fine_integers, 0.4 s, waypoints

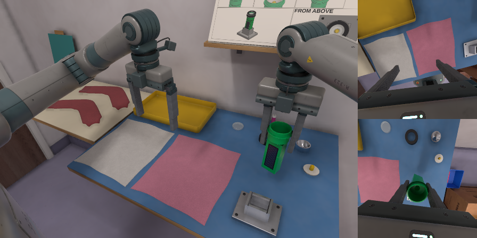R 623 -200 158, 0 0 -100, 6 -100 0, 57. L 508 121 186, 0 0 -100, 0 -100 0, 128. Base. Camera 143 -286 560, 62 53 -58, 61 -79 -8
62272,-20029,15788,-31403,-884,-15,5735,50787,12092,18600,31405,3,-9,12800,0,0,0

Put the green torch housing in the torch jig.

58230,-20574,16481,-30767,-6355,110,4731,50751,12091,18612,31402,4,3,12800,-3,11,2
